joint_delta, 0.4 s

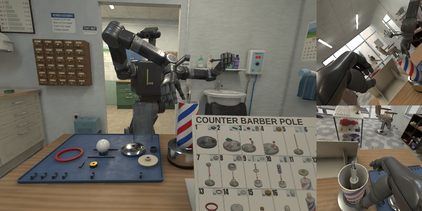R joints 129 22 -127 107 -109 71 -30, 544 -111 275, 38 25 -89, 58 -81 2, 96, tips 15 -13 123, 21 106 124, 4 106 126, -13 107 121, -28 104 102. L joints 48 83 -23 113 134 -40 -41, 442 268 426, 48 -51 -71, -39 60 -70, 16, tips 15 -31 124, 21 -62 125, 4 -62 126, -12 -62 122, -28 -65 109. Torso joints 312. Base. Camera 1103 -502 397, -87 45 -22, 45 89 2

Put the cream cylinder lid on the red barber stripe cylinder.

R519508512498523510475500t500500500i500500500m500500500r500500500l500500500 Li500499500m500500500r500500500l500500500 B500500500
